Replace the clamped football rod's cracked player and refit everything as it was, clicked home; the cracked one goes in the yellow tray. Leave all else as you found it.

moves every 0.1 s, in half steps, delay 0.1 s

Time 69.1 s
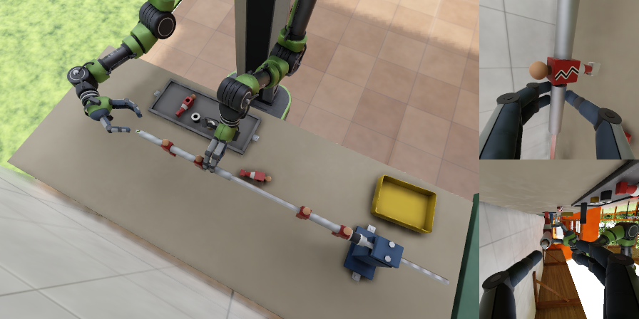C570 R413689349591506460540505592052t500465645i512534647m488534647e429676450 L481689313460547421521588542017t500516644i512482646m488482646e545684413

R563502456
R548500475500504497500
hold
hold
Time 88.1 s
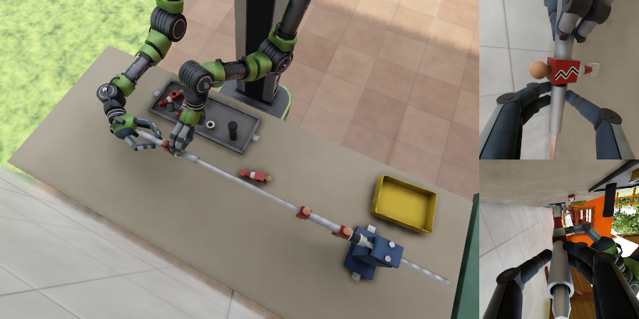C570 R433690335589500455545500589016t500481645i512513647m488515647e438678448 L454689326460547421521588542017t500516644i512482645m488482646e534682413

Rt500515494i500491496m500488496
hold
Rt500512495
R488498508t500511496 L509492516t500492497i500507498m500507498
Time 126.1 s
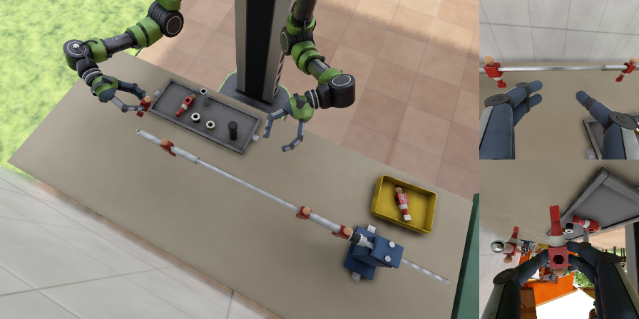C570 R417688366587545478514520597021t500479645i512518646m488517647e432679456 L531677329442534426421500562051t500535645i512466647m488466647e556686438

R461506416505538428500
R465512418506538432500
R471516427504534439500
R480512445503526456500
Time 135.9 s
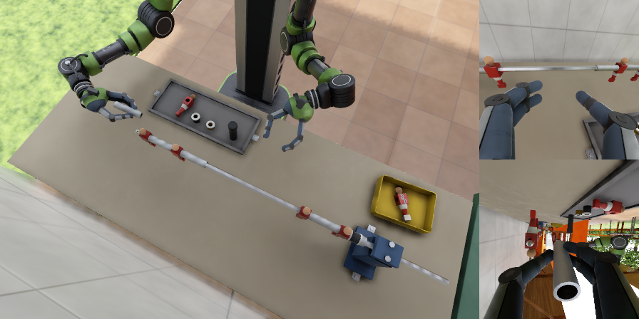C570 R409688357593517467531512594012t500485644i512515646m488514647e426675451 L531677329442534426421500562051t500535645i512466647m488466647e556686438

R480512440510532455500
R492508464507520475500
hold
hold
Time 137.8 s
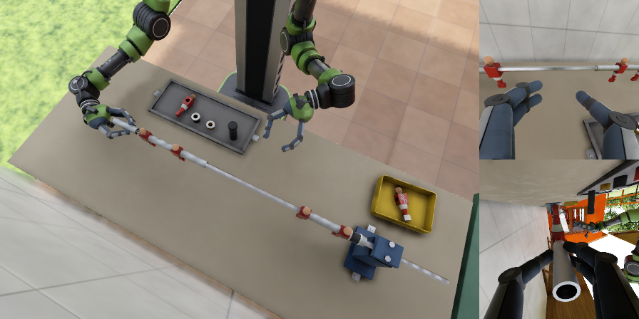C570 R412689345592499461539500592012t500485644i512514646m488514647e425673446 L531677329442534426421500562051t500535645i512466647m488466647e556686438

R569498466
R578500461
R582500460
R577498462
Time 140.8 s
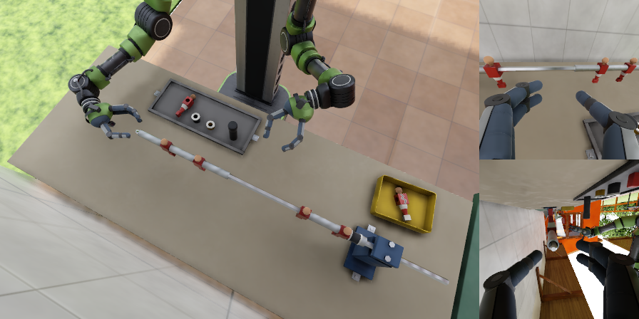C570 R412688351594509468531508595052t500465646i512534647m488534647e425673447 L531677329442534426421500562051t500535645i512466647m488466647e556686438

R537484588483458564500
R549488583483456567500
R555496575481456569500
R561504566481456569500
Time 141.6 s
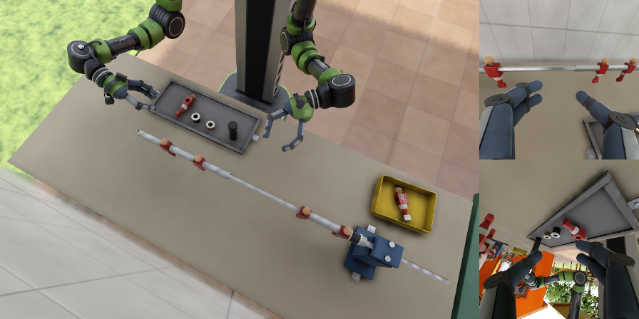C570 R429691375567574501468528591052t500465646i512534647m488534647e438680455 L531677329442534426421500562051t500535645i512466647m488466647e556686438

R580532543483456567500
R580532543483456567500
R580532543483456567500
R577536543482458566500
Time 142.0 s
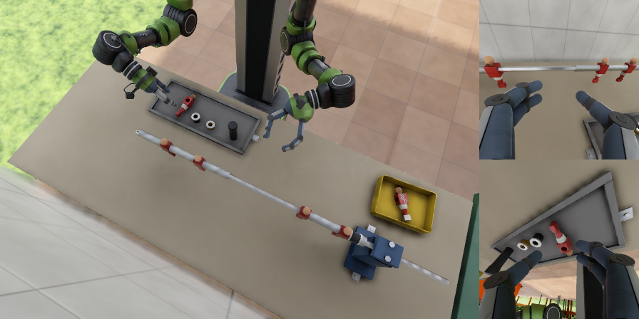C570 R442698382532594505437517576052t500465646i512534647m488534647e449684462 L531677329442534426421500562051t500535645i512466647m488466647e556686438

R569544540483462559500
R555550534487468548500
R534540523493480531500
hold
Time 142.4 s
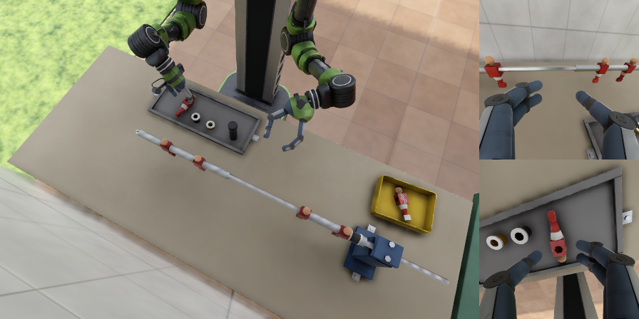C570 R451705388502600501421502561052t500465646i512534647m488534647e457686473 L531677329442534426421500562051t500535645i512466647m488466647e556686438

hold
R501500501
hold
hold
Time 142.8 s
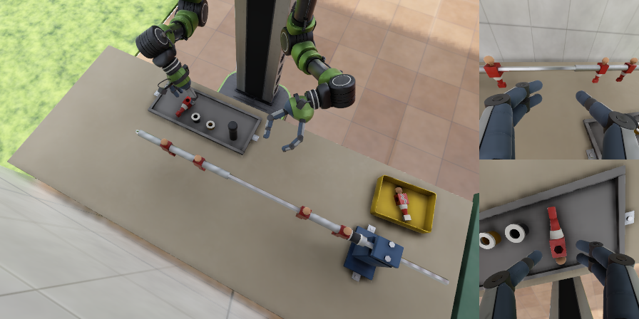C570 R452706388500600500420500561052t500465646i512534647m488534647e457686474 L531677329442534426421500562051t500535645i512466647m488466647e556686437

hold
R501516501499496501500t500505500i500496500m500495500
R501532501499492501500i500495500m500494500
R501542501500490500500t500505500i500495500
R501540501499490499500t500506500i500495500m500494500
R501526501t500506500i500495500m500494500
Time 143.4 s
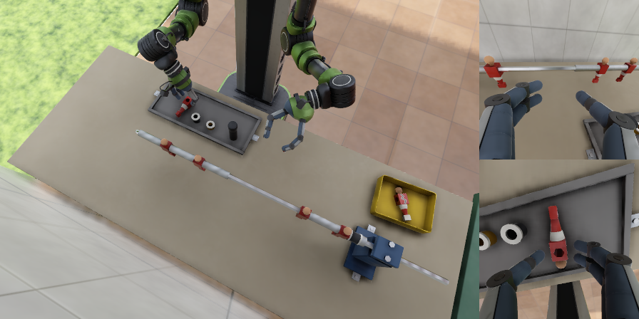C570 R452711388500600500418500557042t500470646i512529647m488529647e458686476 L531677329442534426421500562051t500535645i512466647m488466647e556686438

R501514501t500506500i500495500m500494500
Rt500506500i500495500m500494500
Rt500506500i500495500m500494500
Rt500506500i500495500m500494500
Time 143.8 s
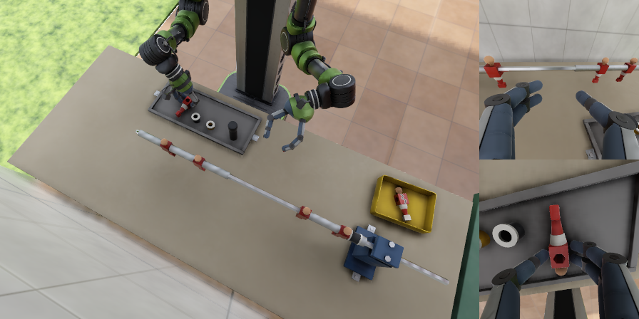C570 R452714388501600500417501556028t500478646i512523647m488522647e458686477 L531677329442534426421500562051t500535645i512466647m488466647e556686438

Rt500501500i500495500m500498500
Rt500502499i500499500m500497499
Rt500508497i500495498m500493497
Rt500515494i500491497m500488496
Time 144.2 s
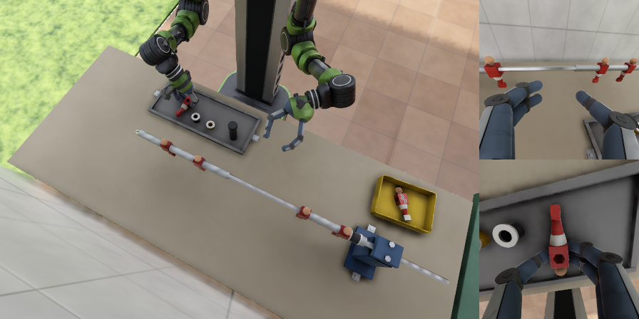C570 R452714388501600500417501556024t500479646i512521647m488520647e458686477 L531677329442534426421500562051t500535645i512466647m488466647e556686438

Rt500519492i500487495m500485494
Rm500485495
hold
R497480500501502499500t500517494
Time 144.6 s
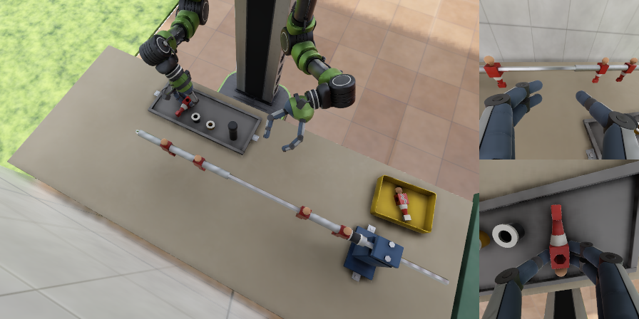C570 R452714388501600500417501556021t500481645i512520646m488519647e458686477 L531677329442534426421500562051t500535645i512466647m488466647e556686438

R493446498502504496500
R475424490505514482500
R450422478510528461500
R428434466514540441500
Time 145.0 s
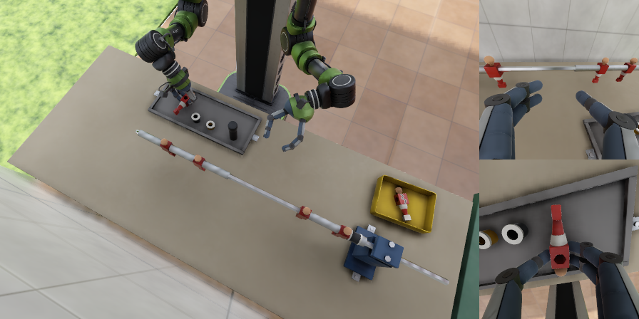C570 R450706387506600501420504559021t500481645i512520646m488519647e455686470 L531677329442534426421500562051t500535645i512466647m488466647e556686438

R415446461517546430500
R411452462519548429500
R411454462519548429500
R414458462519550429500
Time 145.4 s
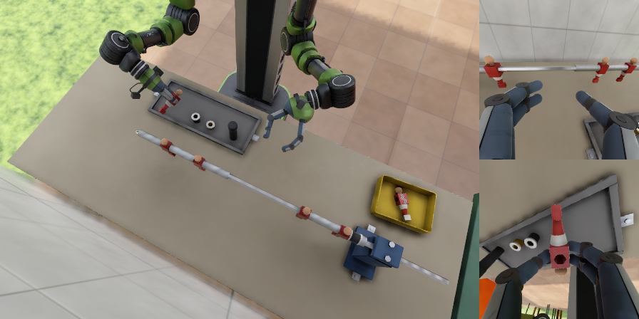C570 R437697380544590504443524579021t500481645i512520646m488519647e444682459 L531677329442534426421500562051t500535645i512466647m488466647e556686438

R417462460517550427500
R421468455519550429500
R424474450519550429500
R432482443519550429500
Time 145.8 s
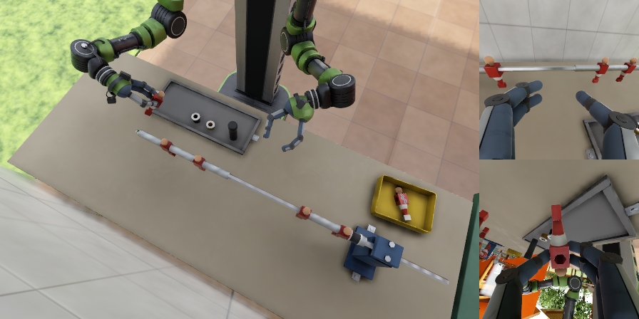C570 R424690373577564495480531593021t500481645i512520646m488519647e433679454 L531677329442534426421500562051t500535645i512466647m488466647e556686438

R439490436517550430500
R447498427517550430500
R455508419517550430500
R463514418517548433500
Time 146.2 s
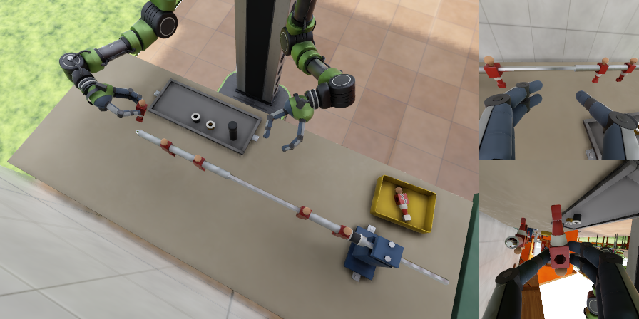C570 R415688361593529476518520596021t500481645i512520646m488519647e428676451 L531677329442534426421500562051t500535645i512466647m488466647e556686438

R469516425515544440500
R480514442513534455500
R492508467507520475500
hold
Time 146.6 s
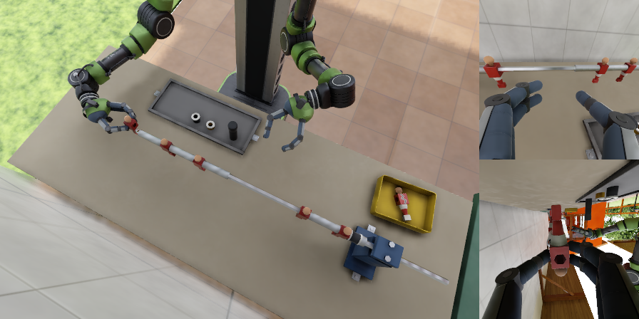C570 R409689349590502456544502590021t500481645i512520646m488519647e427675449 L531677329442534426421500562051t500535645i512466647m488466647e556686438

hold
hold
hold
hold
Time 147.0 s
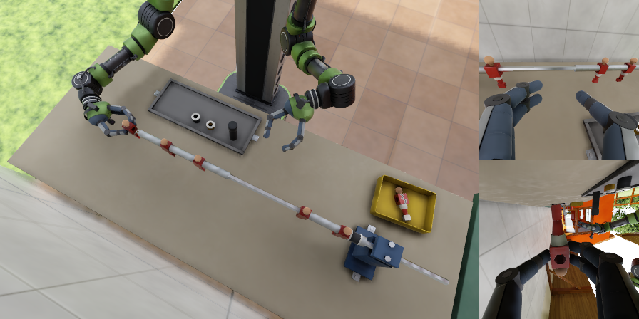C570 R409690347589500454546500589021t500481645i512520646m488519647e427675450 L531677329442534426421500562051t500535645i512466647m488466647e556686438

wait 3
R512498495500496503500
R520498490498494504500
R528498486497494506500
R530500486
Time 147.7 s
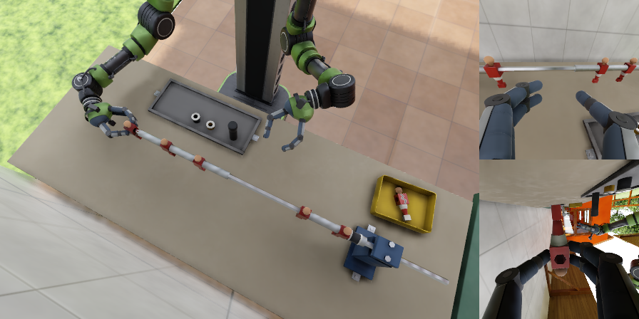C570 R412690346590501456544502590021t500481645i512520646m488519647e428675448 L531677329442534426421500562051t500535645i512466647m488466647e556686438

R542500481
R553498475500500500500
R559498473
R556498476
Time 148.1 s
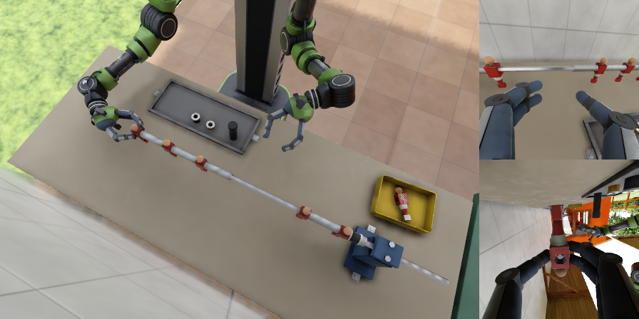C570 R419690342590502457543502590021t500481645i512520646m488519647e431676448 L531677329442534426421500562051t500535645i512466647m488466647e556686438

R539498483
hold
Rt500516494i500486495
hold
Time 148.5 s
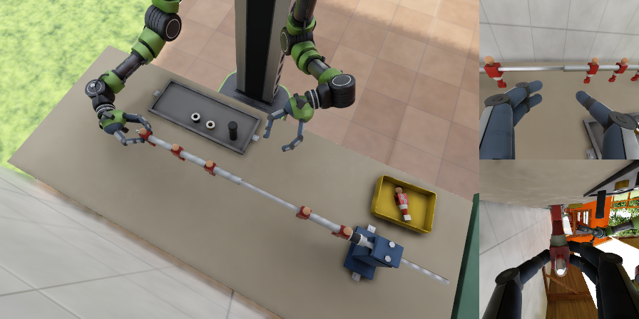C570 R424690340590502457543502590021t500481645i512520646m488519647e433676448 L531677329442534426421500562051t500535645i512466647m488466647e556686438

hold
R503500500t500508498i500493498m500492498
Rt500501500i500499500m500499500
Rt500499500i500502500m500501500
Rt500498500i500503500m500503500
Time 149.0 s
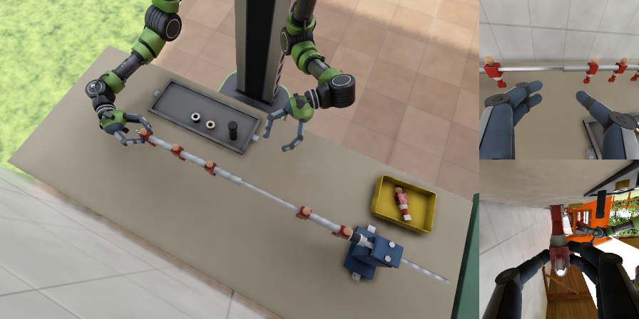C570 R424690340590502457543502590024t500480645i512521647m488520647e433676448 L531677329442534426421500562051t500535645i512466647m488466647e556686438

Rt500497500i500504500m500504500
R497498503t500492500i500507500m500508500
R472498517t500487500i500511500m500512500
R446496533499500501500m500510499
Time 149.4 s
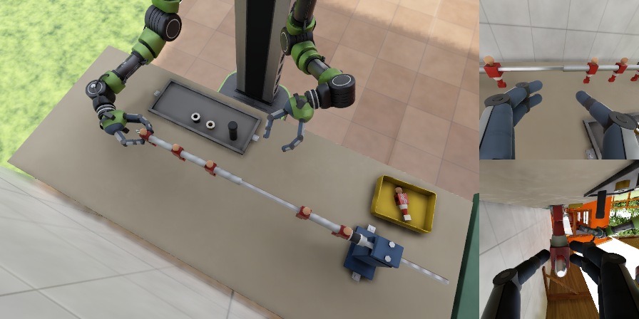C570 R424690340590502457543502590035t500474646i512527647m488526647e433676448 L531677329442534426421500562051t500535645i512466647m488466647e556686438

R428494555498494510500m500506499
R430492572495486521500i500502500
R461486585491474541500t500499500
R500480589488464555500
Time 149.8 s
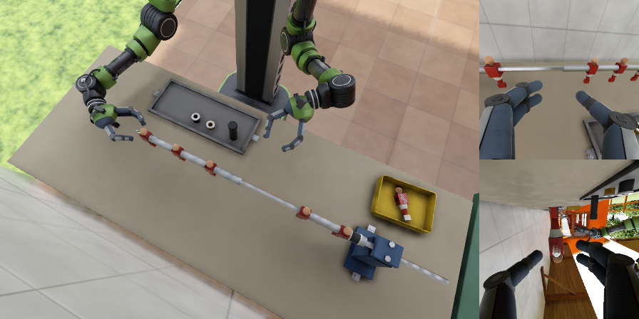C570 R413690349592507460539506592051t500465645i512534647m488534647e428675449 L531677329442534426421500562051t500535645i512466647m488466647e556686438

R533480586484456566500
R550484579484454569500
R561490566484452569500
R570498553484452569500
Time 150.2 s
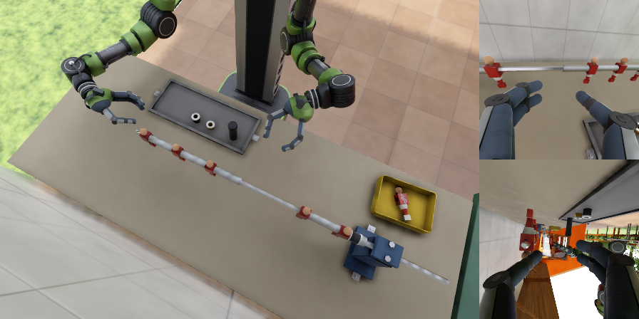C570 R418688363590538480511524596052t500465645i512534647m488534646e430677453 L531677329442534426421500562051t500535645i512466647m488466647e556686438

R579508536484452569500
R588516522484454569500
R596522513484454569500
R602526507484454569500
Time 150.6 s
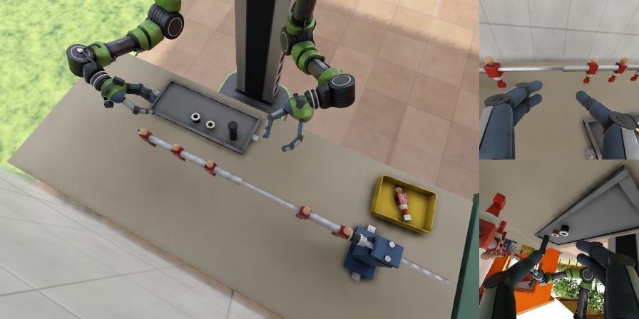C570 R430690369571570497475530592052t500465645i512534647m488534646e438679453 L531677329442534426421500562051t500535645i512466647m488466647e556686438

R602528504483454570500
R603528503483454570500
R603528503484454569500
R602532504484456566500
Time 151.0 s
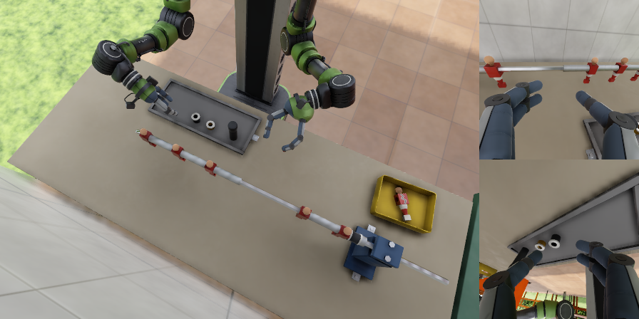C570 R446696370537593504441520578052t500465645i512534647m488534646e448682454 L531677329442534426421500562051t500535645i512466647m488466647e556686438

R589542505486462559500
R573548506488468549500
R547538503492480532500
R524520502
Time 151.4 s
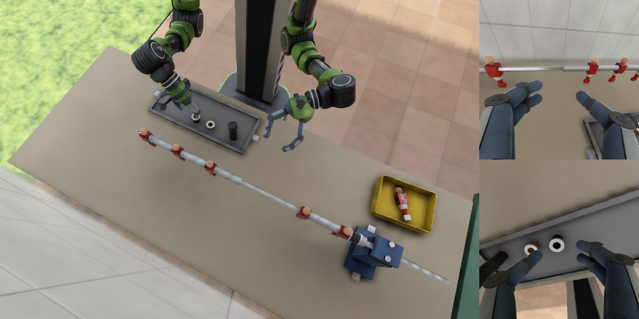C570 R460703370504600501422502562052t500465645i512534647m488534646e456684458 L531677329442534426421500562051t500535645i512466647m488466647e556686438

R507508502498496504500
hold
hold
R500498503
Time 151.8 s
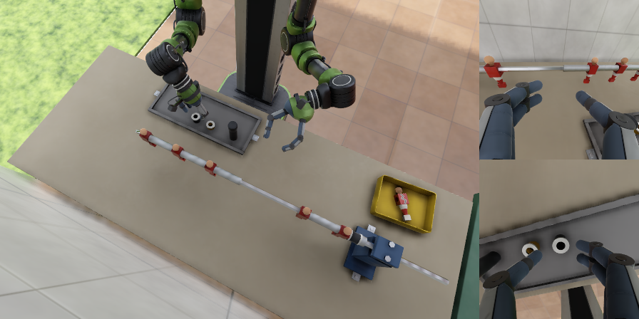C570 R461705370500600500420500560052t500465645i512534647m488534646e456684459 L531677329442534426421500562051t500535645i512466647m488466647e556686438

hold
hold
R498498504
hold
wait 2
